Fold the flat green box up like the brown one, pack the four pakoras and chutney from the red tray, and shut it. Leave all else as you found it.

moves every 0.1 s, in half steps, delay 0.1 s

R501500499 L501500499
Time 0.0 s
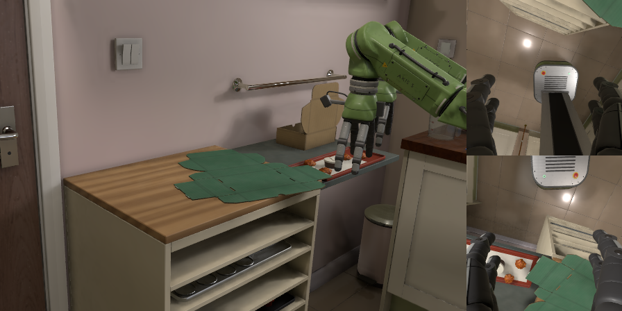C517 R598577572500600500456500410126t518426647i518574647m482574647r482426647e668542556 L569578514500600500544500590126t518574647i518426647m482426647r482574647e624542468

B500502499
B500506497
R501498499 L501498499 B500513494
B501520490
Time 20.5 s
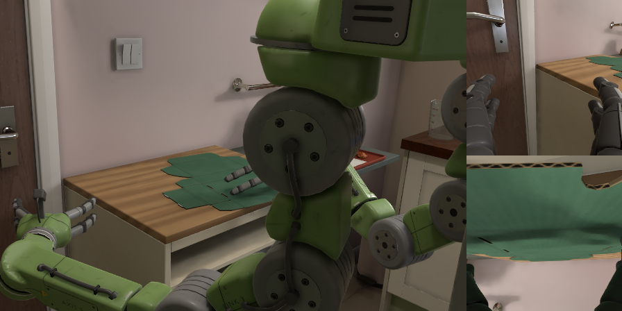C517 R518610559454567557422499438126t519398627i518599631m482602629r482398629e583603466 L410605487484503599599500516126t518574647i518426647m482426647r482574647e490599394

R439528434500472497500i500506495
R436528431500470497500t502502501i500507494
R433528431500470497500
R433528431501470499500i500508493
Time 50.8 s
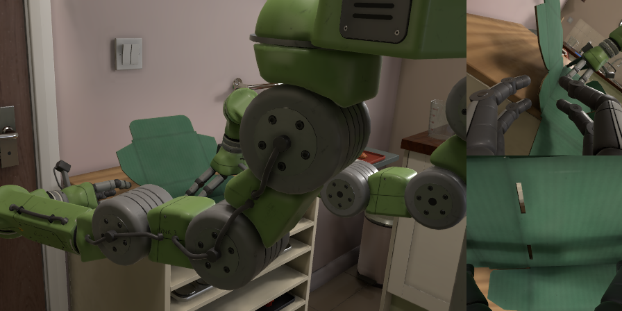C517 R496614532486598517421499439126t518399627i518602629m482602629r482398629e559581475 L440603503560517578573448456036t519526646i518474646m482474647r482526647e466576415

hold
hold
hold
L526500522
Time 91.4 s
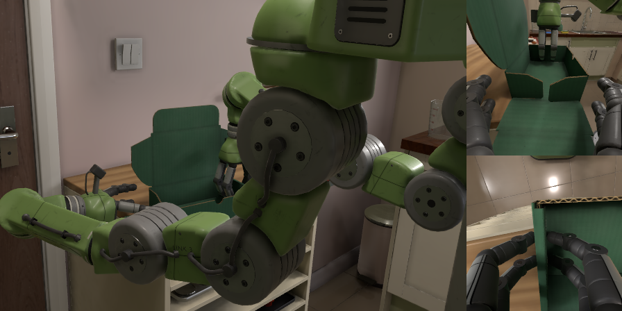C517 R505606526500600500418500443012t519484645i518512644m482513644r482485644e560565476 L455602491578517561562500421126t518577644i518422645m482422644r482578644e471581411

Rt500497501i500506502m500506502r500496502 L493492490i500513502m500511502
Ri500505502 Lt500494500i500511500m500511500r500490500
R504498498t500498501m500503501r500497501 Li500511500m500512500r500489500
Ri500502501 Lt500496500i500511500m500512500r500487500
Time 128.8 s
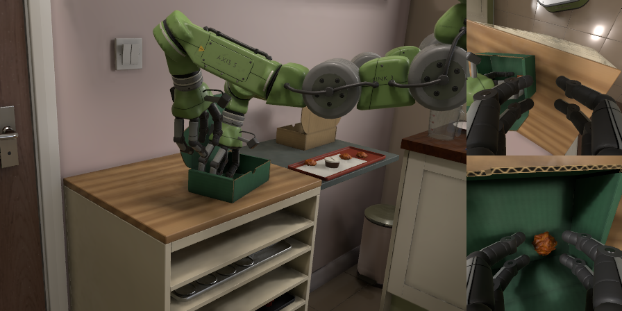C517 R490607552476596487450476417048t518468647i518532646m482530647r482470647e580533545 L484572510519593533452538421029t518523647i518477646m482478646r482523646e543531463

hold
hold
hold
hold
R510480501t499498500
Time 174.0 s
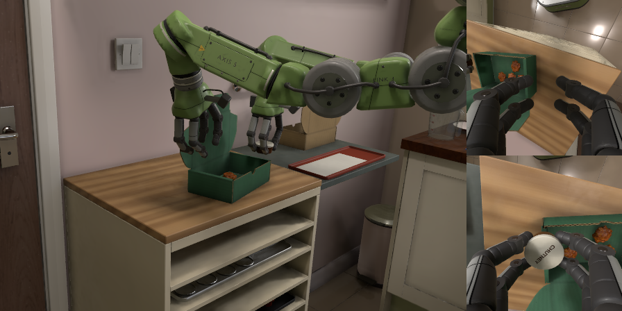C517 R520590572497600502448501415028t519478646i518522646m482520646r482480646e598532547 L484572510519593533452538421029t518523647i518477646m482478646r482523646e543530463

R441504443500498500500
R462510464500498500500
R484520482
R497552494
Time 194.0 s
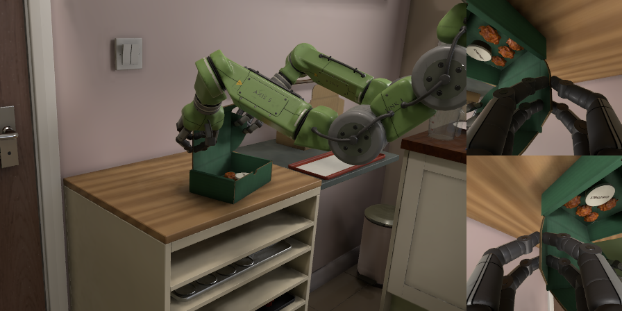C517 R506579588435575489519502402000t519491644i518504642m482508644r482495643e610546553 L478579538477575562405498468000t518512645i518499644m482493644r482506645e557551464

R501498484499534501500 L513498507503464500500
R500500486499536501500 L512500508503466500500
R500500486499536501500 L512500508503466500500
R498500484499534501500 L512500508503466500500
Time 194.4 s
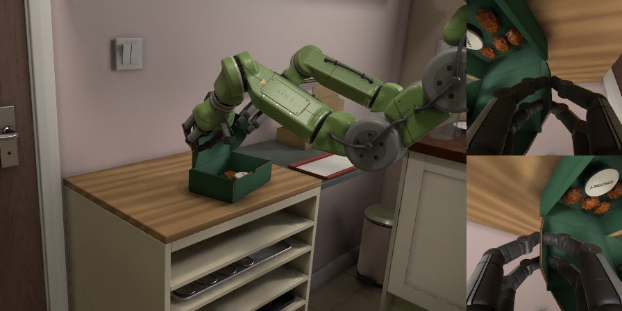C517 R507579586433574506492501400000t518491644i518504642m482508644r482495643e615548546 L480579539462574555417499444000t518512645i518499644m482493644r482506645e565554463

R497500486500534503500 L512498508503464500500
R497500486500534503500 L512498511503464500500
R498500484499534501500t500515493i501480487r501522486 L512500511501466501500
R498500484499536501500 L512500511501466501500
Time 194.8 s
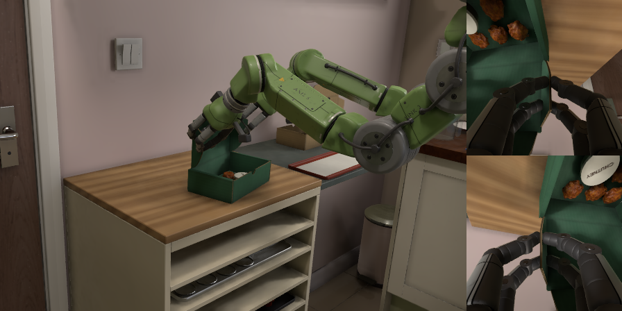C517 R506579583437573524464500407000t518491644i518504642m482508644r482495643e617549541 L482579540447574542437499422000t518512645i518499644m482493644r482506645e570555465

R495500485500536500500 L510500512503466500500
R494500483501532501500 L512500514503468500500
R495500482502520504500 L513500515503480503500
R495500482502506507500i501479487m501477487r501523486 L514502514503492506500
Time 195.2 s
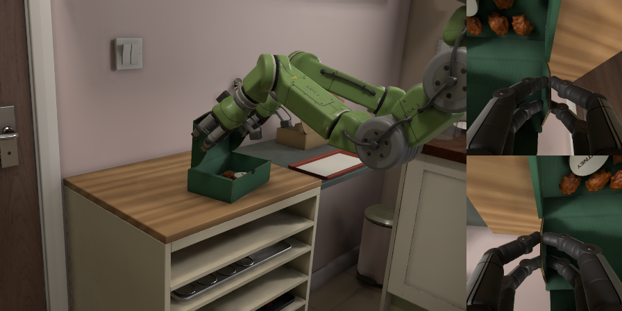C517 R506579581443572539444500417000t519491645i518504642m482506644r482493643e615549539 L483579542438572531456500410000t518512645i518499644m482494644r482507645e572555468

R495500485m501479488r501525485 L512500511503500506500m500523486
R498500487501498501500
Rt499514493i501478486m501481489r501525486 Li500526483m500520488
hold
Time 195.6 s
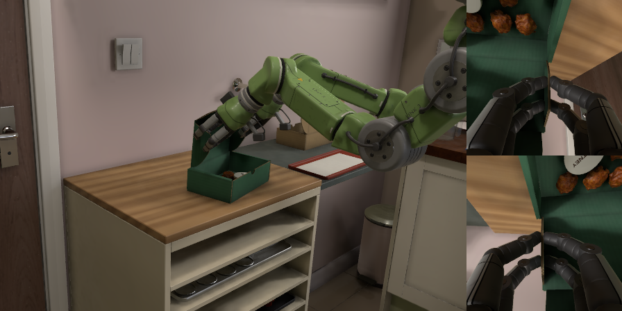C517 R506579580442571540443500418000t519491645i518504642m482504644r482491644e616550538 L484579542436571531457500410000t519512645i518499645m482496644r482509646e573555467

R497500492501498501500 L506502506501502501500
R504506487506498511500 L513508501506502511500
R512512484512496522500i501478485m501482489r501527485 L523514497512502522500
R517514483516496526500i501478485m501482489r501526485 L528516494515502528500
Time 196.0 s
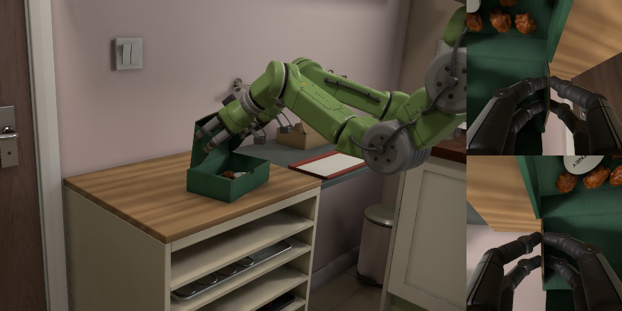C517 R506581580436564543443498418000t518491644i518504642m482504644r482491644e622552537 L485580542431564533458502409000t519512645i518499645m482496644r482509646e577558463

R518514481516496526500 L528516494513502529500
R514516483515496528500 L525518494513502529500r500469481
R511518486516496529500 L521522495515502528500
R510520487518496528500 L520522497515502528500
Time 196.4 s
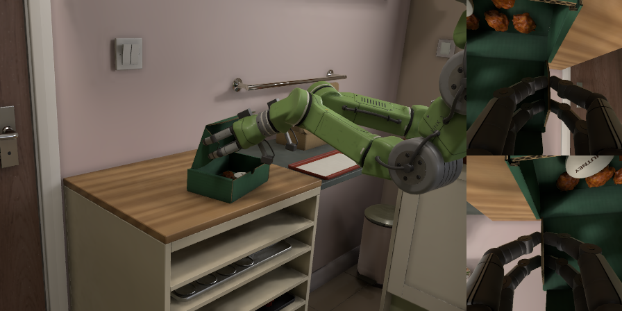C517 R510583578426547548444497417000t518491644i518504642m482505644r482492643e631556535 L489583539420547538458503409000t519512645i518499645m482496644r482509646e584561456

R510518487516496526500i501478485m501482489r501527484 L518520498513502529500
R511518488516496524500 L517520497512504528500
R512518490516494521500 L514520497509504525500
R510518493516494521500 L513518495508506524500
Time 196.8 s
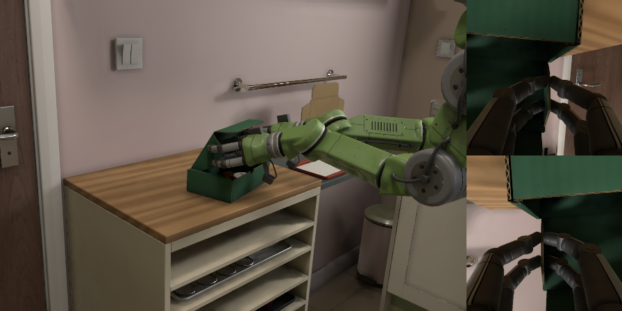C517 R512586576418527551446496416000t518491644i518504642m482505644r482492643e639560533 L491586538413527542457504410000t519512645i518499645m482496644r482509646e590563449

R510518496515494519500 L511518494508506524500
R510516498515492517500i501477485m501481489r501527483 L505518491506506522500
R511516503514492514500 L504518490503508520500m500520488r500468480
R507510501510496507500 L503512491502506513500
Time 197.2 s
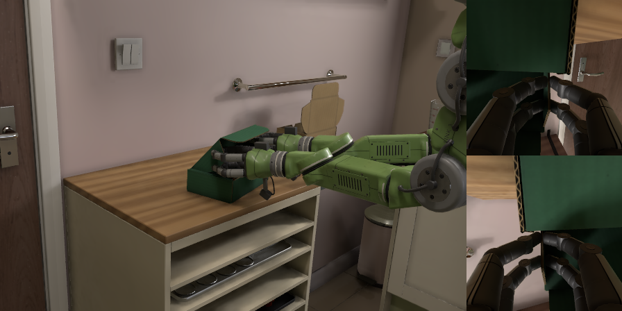C517 R514589576413509549451499413000t518491644i518504642m482507645r482494643e642564533 L493589536413509548452502412000t519511645i518498645m482495645r482508645e592565446

Rt500513494i501477485m501479488r501525485
Lt500484491m500522487
hold
L501498499500500500500
hold
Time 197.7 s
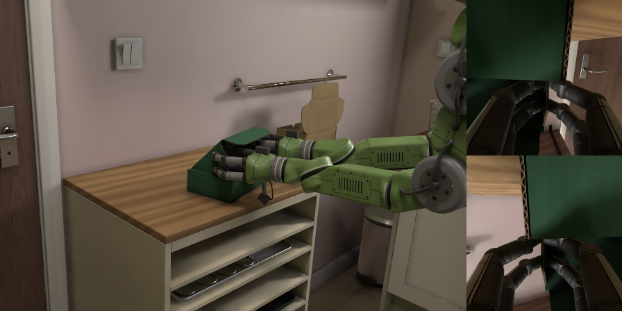C517 R515590576413507548451499413000t518491644i518504642m482506645r482493643e642564533 L493590536413507549451502413000t519510644i518497645m482495645r482508645e592565446

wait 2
Lt500486493i500524485m500519489r500473484
Ri501477484m501479488 Lt500494498i500511495m500508496r500488495
Lt500501500i500500501m500499500r500500501
Lt500501500i500499500r500501500
Lt500502500i500499500m500499500r500501500
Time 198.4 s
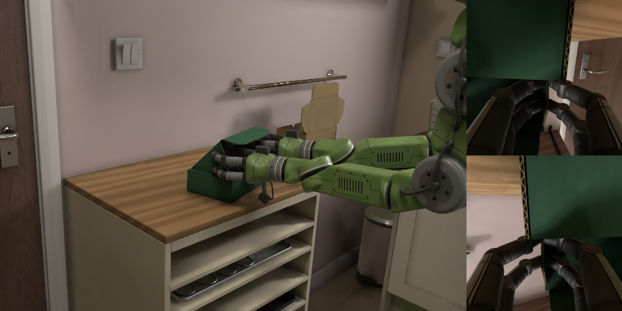C517 R514590576413507548451499413000t518491644i518504642m482506645r482493643e642564533 L493590536413507549451502413000t519511645i518496646m482493645r482508646e592565446

Lt500502500i500499499m500499500r500502499
Lt500504500i500496500m500496500r500505500
Lt500505501i500487500m500491500r500507500
Li500485501m500492501
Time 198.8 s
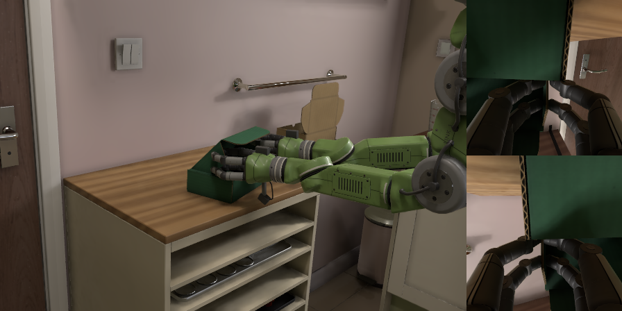C517 R514590576413507548451500413000t518492644i518504642m482506645r482493643e642564533 L493590536413507549451502413006t519515645i518493645m482490645r482512646e592565446

Lt500501501i500490501m500494501
L504500498t500500501i500496501m500497501r500502501
L531502479497500503500
L564506456496498502500t500501500
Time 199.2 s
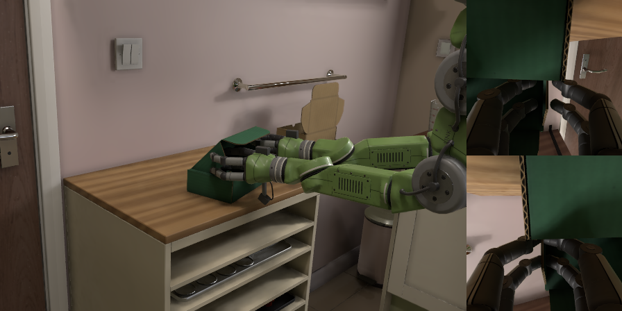C517 R514590576413507548451500413000t518492644i518504642m482506645r482493643e642564533 L494590535413507549451501413020t519517646i518481646m482483646r482517647e592565446

Rt500512494i501476483m501479488r501525484 L581498447503492491500m500499500
L577484451507484481500
L561474462506478476500
L545472473506478473500m500499500r500501500
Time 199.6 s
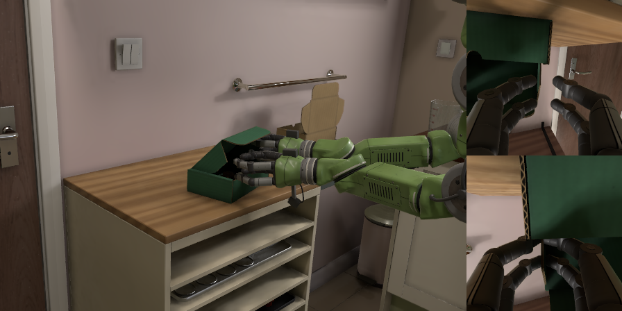C517 R515590576413507549451500413000t518491644i518504642m482506645r482493643e642564533 L509589524410514541459506409021t519518646i518482647m482482647r482518647e599564433

L527472489505478472500
L511470500505478472500
R503502500 L507468507506478473500
L507466510506478473500t500501500i500499500m500499500r500501499
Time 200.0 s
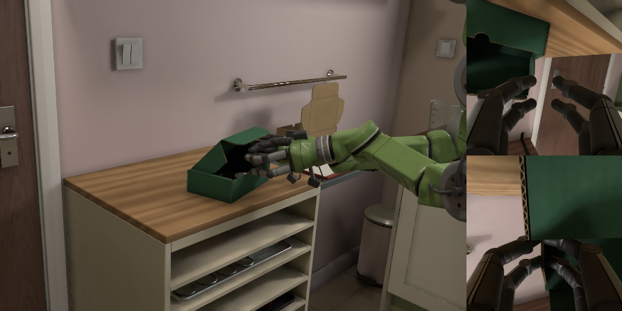C517 R514590576413507549451500413000t518492644i518504642m482506645r482493643e642564533 L514582522409534526479518404021t519518646i518482647m482482647r482518647e597563433

L507462513506478473500
L507464513506478473500t500502500i500498500m500498500r500502500
L507464515506478473500i500499500m500499500
L509466517505480474500i500499500m500499500
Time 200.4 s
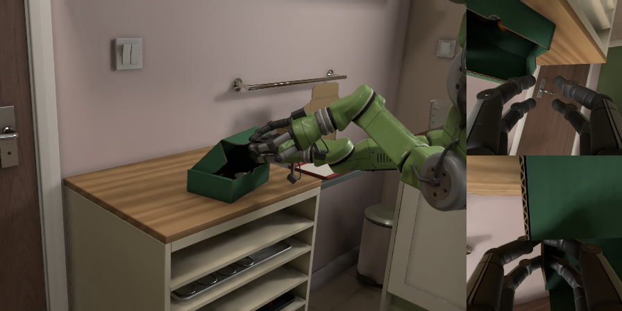C517 R514590576413507549451500413000t518492644i518504642m482506645r482493643e642564533 L516576524414549515497525403023t519520646i518480647m482480647r482520646e594563442

L509470517505480474500
L509474517506478473500t500501500i500499500m500499500r500501500
L510480515506478473500
L510484515505478474500t500502500i500498500m500498500r500502500
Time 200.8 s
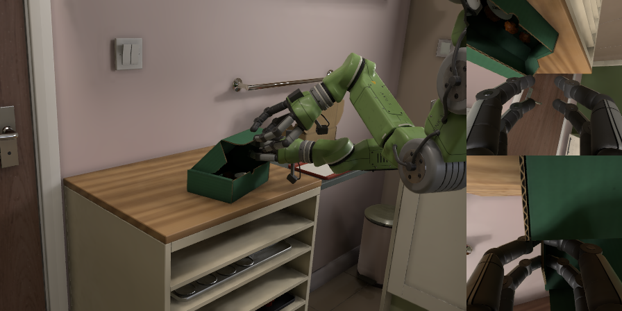C517 R514590576413507549451500413000t518492644i518504642m482506645r482493643e642564533 L518570527424564505517528405025t519521646i518480647m482480647r482521647e589561456

L506490517505478474500t500501500
L505494518506478473500t500501500i500498500m500498500r500502500
L502496521505478472500t500501500
L502498524506480473500t500502500i500498500m500498500r500502500
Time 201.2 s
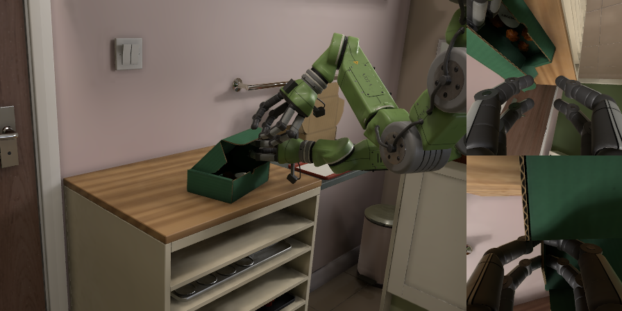C517 R514590576413507549451500413000t518492644i518504642m482506645r482493643e642564533 L519569531438578496538526411028t519522646i518478647m482478647r482522647e584557468

L499498527506480473500
L497498530506480473500i500498500m500498500
Rt500511495i501475483m501479488r501526484 L491496533506478473500t500502500r500502500
L491498536506478473500i500498500m500498500
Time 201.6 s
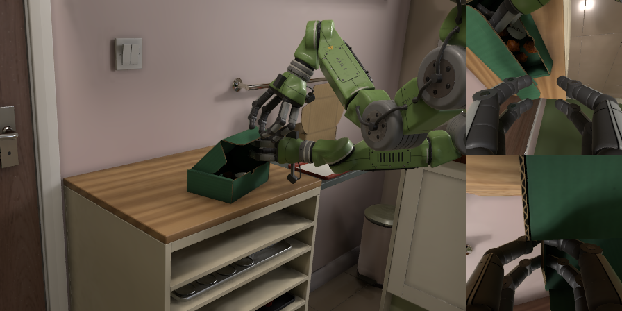C517 R514590576413507549451500413000t518492644i518504642m482506645r482493643e642564533 L519569539458590491558519421032t519524646i518476647m482476647r482524647e575547482

L490498537506480473500t500502500r500502500
L488498538508480474500i500498500m500498500e459442538
L485500541508480474500t500502500i500498500m500498500r500502500
L484502543508478474500
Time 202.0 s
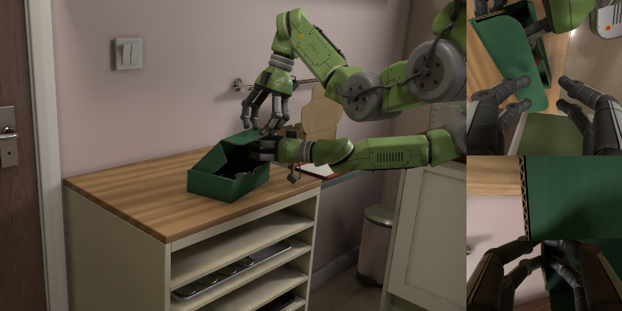C517 R514590576413508549451499413000t518491644i518504642m482506645r482493643e642564533 L517569546476597489571510431036t519526646i518474647m482474647r482526647e568538489

Re500504500 L486502544508478474500t500502500i500498500m500498500r500502500e454436537
L484500546508480474500
L483502547509480473500t500502500i500498500m500498500r500502500
Ri501475482m501479488r501526483 L483502547508480474500
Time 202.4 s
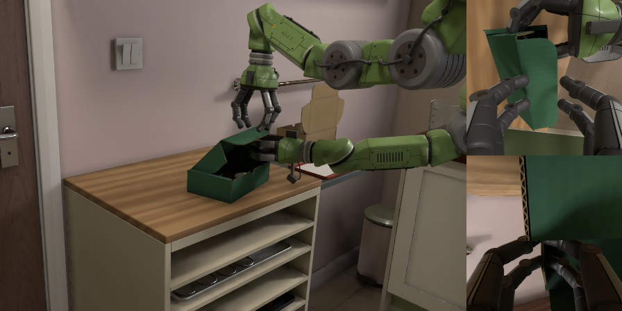C517 R514590576413507549451499413000t518491644i518504642m482506645r482493643e642564533 L514570557498600491582497443040t519528646i518472647m482472647r482528647e558524498

L489502531507486484500
L496500513
L501500499503500500500
hold
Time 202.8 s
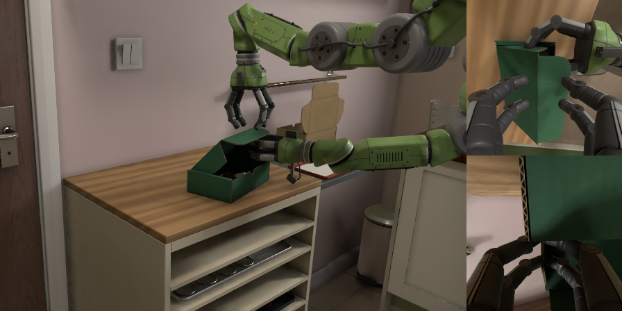C517 R514590576413508549451499413000t518491644i518504642m482506645r482493643e642564533 L512571563509599495586490450042t519529646i518471647m482471647r482529647e551516503

L503500497
Ri501475482m501479488r501526483 L506512497
Ri501475482m501479488r501526483 L508528497501504501500
Ri501475482m501479488r501526483 L510532496502504504500
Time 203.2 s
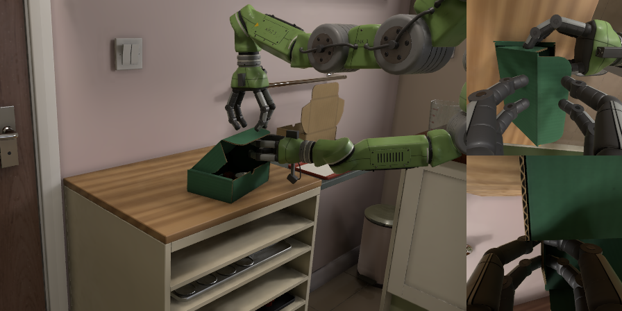C517 R515590576413507549451499413000t518491644i518504642m482506645r482493643e642564533 L512573562508600495586490450042t519529646i518471647m482471647r482529647e552517503

Rt499509496i501478485m501482490r501523486 L510526493504502507500
Rt500504499i500490495m500492497r500510496 L508516494
Rt500499500i500499500m500501500r500500501
Ri500501500r500499500
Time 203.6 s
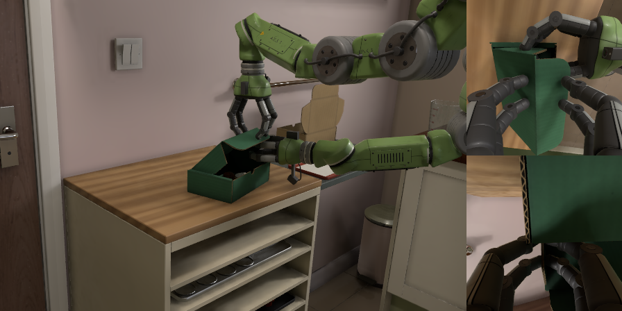C517 R515591576413508549451499413000t518491645i518505642m482507645r482493643e643564533 L513577562505600498586495448043t519529646i518471647m482471647r482529647e554522500

Rt500498500i500501500m500502500r500499500 Lr500501500
Rt500498499i500501499r500498499
Rt500497500i500502500m500503500r500497500
Ri500502500r500497500
Ri500502500r500499500 L504504496500500500500
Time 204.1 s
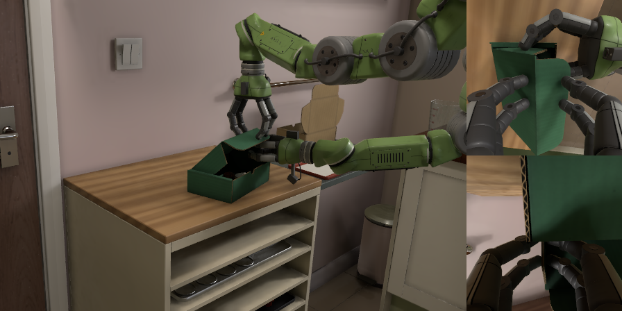C517 R515590576413507549451500413004t518487645i518508643m482510645r482490643e642564533 L513577562505600497586495448043t519529646i518471647m482471647r482530647e554522500

Rt500498501i500504501m500505500r500498501
R503500497r500498501
R520500491
R542502479t500498501i500503502m500503501r500497502
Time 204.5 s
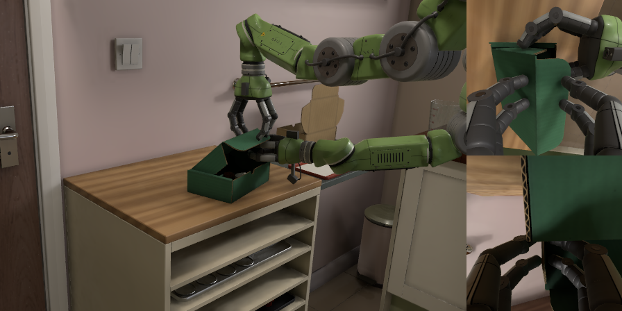C517 R515590576413507549451500413009t518486645i518511643m482514645r482488644e643564533 L514577562504600498586495449043t519529646i518471647m482471647r482530647e555523500

R561502470i500504502r500496501 Lm500499500
R568500466t500497500i500505502m500502501r500496501 Lr500499499
R549498475i500504502r500497501
R520498488t500498500
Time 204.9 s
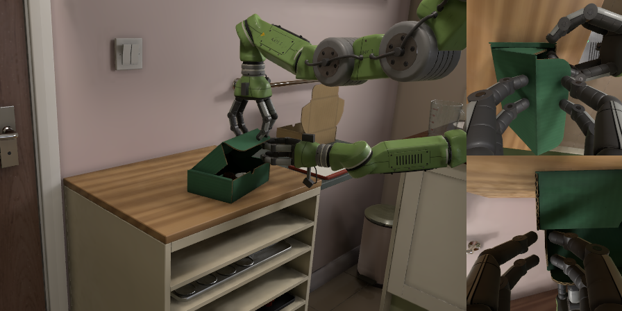C517 R528591570413508549451500413016t518483646i518516645m482517646r482484646e656562532 L514577562505600498586495449043t519529646i518470647m482471647r482530646e555523500

Lr500499500
Ri500501500m500501500
hold
Li500501499
